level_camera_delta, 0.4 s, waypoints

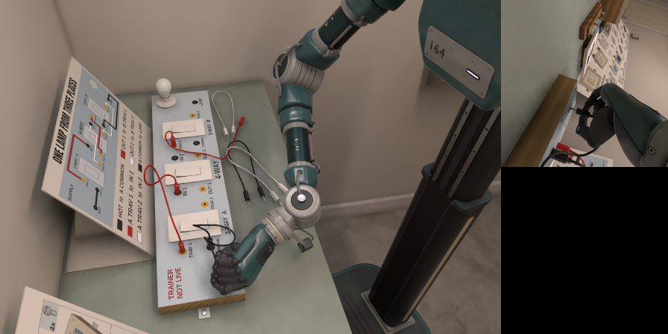R -74 720 405, -92 40 7, -8 -1 -100, 1, tips 19 35 106, 19 56 108, 7 45 63, -10 43 56, -22 42 51. Base. Camera 787, 1 72 69, 100 -1 0

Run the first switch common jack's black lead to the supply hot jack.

R500504499500500500499t500503499i500496498m500500500r500500500l500500500 B500500500
